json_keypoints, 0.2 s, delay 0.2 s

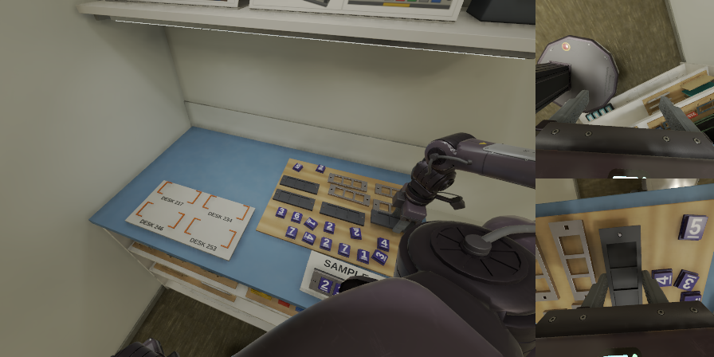R 192 -596 56, 0 0 -100, -57 82 0, 51. L 240 121 30, 7 10 -99, 99 7 7, 110. Base. Head -34 46. Camera 117 -49 640, 57 -39 -72, -57 -82 0
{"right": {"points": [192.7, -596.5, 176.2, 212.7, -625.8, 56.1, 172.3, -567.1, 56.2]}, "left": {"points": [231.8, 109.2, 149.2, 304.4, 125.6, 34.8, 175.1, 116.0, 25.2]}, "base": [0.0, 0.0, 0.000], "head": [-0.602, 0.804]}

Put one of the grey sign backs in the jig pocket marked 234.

{"right": {"points": [256.9, -529.6, 185.3, 274.1, -555.0, 65.2, 239.1, -504.2, 65.3]}, "left": {"points": [232.2, 109.3, 149.1, 304.7, 125.6, 34.6, 175.4, 116.0, 25.2]}, "base": [-0.2, -0.1, 0.000]}
